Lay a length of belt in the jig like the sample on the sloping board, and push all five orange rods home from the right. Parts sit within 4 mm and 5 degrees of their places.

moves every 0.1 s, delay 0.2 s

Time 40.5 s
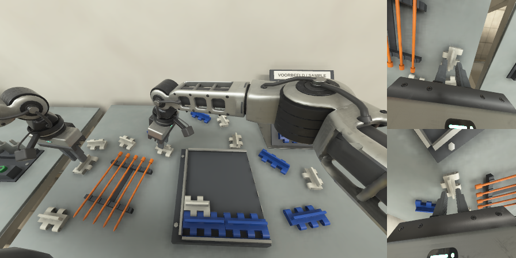C545 R472606335480598508464500407021e545538297 L407604318500600500401500517021e373532257 E510545

R500506500
R500503500
hold
hold
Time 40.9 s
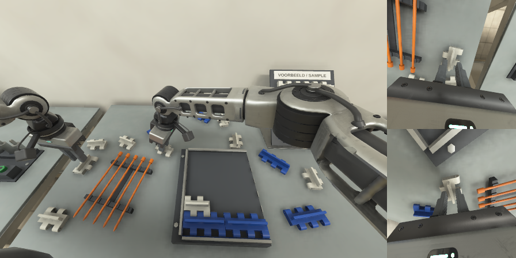C545 R472609335480598508464500407021e545539297 L407604318500600500401500517021e373532257 E510545

R500500500500500500479 L500501500
hold
hold
hold
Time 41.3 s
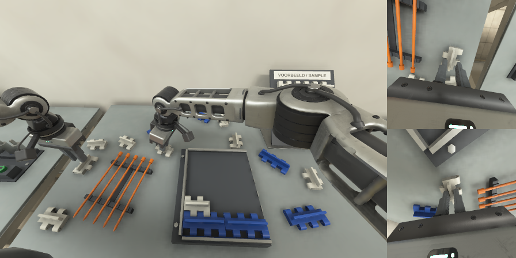C545 R472610335480598508464500407005e544539297 L407604318500600500401500517021e373532257 E510545

R500499500
R501494499
R502487497
R509478490500498500500
R517472481500496500500
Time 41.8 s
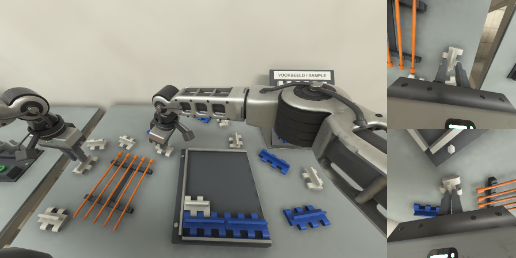C545 R473607334480598508464500407005e546538297 L407604318500600500401500517021e373532257 E510545

R526474472499495500500
R531479465499494500500
R534484461499493500500
R535487460499492500500
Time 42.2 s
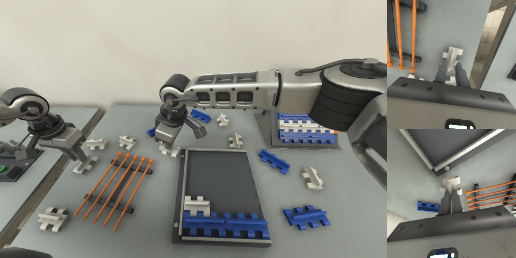C545 R483596323479598507471501404005e562529298 L407604318500600500401500517021e373532257 E510545

R536490460499492499500
R536493459499492499500e540488487
R536496459499492500500
R536498459500493500500
